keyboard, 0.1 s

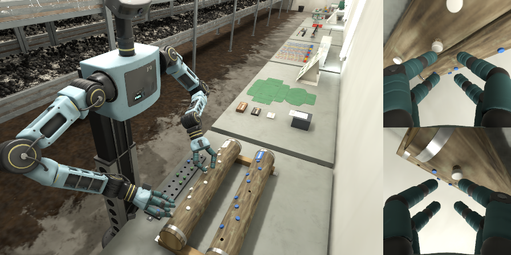R -61 742 587, 91 41 -8, -13 47 87, 26, tips 18 -20 131, 19 22 131, -19 18 131, -19 -18 131. L 92 730 796, 37 71 -60, 93 -22 31, 25, tips 18 20 131, 19 -21 131, -19 -19 132, -19 18 131. Base. Camera 898, 2 55 83, 100 -3 0

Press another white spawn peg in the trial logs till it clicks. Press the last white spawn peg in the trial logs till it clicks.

R> d2 f3 s1 x2 thumb 0 -1 0 L> d1 f4 s1 x1
